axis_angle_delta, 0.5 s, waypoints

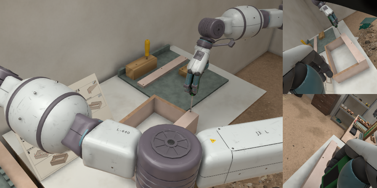R 533 -99 271, 1 2 -100, 8 100 2, 33, tips 5 31 151, 33 80 153, 10 88 155. L 747 475 407, 0 0 -100, 8 100 0, 51, tips 21 -22 153, 30 -93 155, 6 -93 155. Base. Camera 190 902 1078, 40 -66 -63, -85 -52 0

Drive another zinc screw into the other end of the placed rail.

right position: 0.0 0.0 -1.2; rotation: 0.14 0.92 -0.36 0.5; gripper: 1.8; thumb: 1.9 4.0 -1.3; index: -0.2 -1.5 -0.5; middle: -0.2 -2.3 -0.9
left position: 0.2 0.0 0.0; rotation: 0.76 0.65 -0.04 0.1; gripper: 5.1; thumb: 0.0 0.0 0.0; index: 0.0 0.0 0.0; middle: -0.1 0.0 0.0
base: 0.0 0.0 0.0
